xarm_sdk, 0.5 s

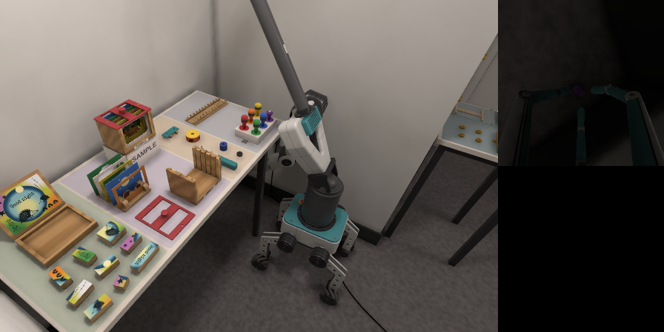R 651 -261 69, 21 -17 -96, 40 -88 25, 46, tips 0 -30 199, 26 15 199, -25 15 199. Base. Camera -86 1018 1595, 32 -67 -68, -89 -46 4
arm.set_servo_cartesian([651.1, -261.0, 68.6, 165.7, -6.6, 26.4])
arm.set_gripper_position(225)
arm.move_thumb(0.0, -29.5, 199.1)
arm.move_index(25.6, 15.1, 199.1)
arm.move_middle(-25.4, 15.0, 199.4)
base.move(0.0, 0.0, 0.0)

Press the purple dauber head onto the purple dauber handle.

arm.set_servo_cartesian([655.4, -264.5, 59.0, 166.5, -6.9, 31.4])
arm.move_thumb(0.0, -29.4, 199.1)
arm.move_index(25.9, 15.5, 199.3)
arm.move_middle(-25.7, 15.1, 199.4)
base.move(0.0, -0.3, 0.0)
